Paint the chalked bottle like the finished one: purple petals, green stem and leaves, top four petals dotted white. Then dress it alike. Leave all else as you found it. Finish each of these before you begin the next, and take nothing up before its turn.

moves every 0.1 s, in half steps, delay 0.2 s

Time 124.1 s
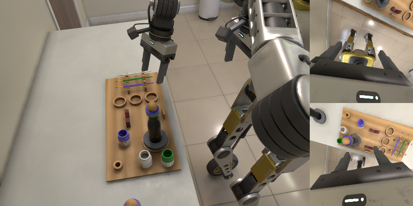C548 R490624392477596483441500581070e506577473 L548603364500600500472500596110e539560293

hold
hold
hold
hold
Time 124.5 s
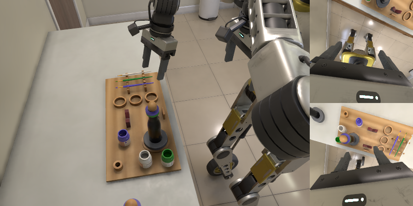C548 R490623393477596483441500581070e506577474 L548602363500600500472500596110e539559293

hold
hold
hold
hold
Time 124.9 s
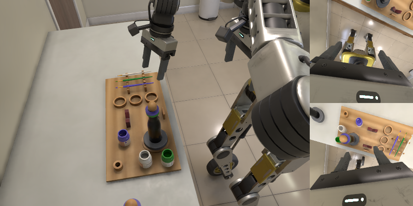C548 R490623393477596483441500581070e506577474 L548602364500600500472500596110e539559293

hold
hold
hold
hold
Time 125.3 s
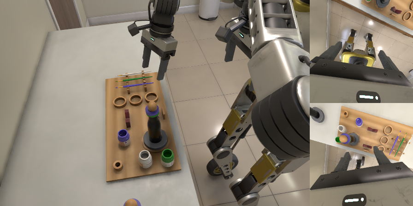C548 R490623393477596483441500581070e506577474 L548602364500600500472500596110e539559293

hold
hold
hold
hold
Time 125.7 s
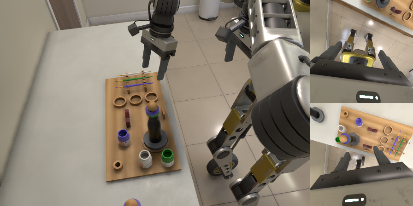C548 R490623393477596483441500581070e506577474 L548602364500600500472500596110e539559293

done
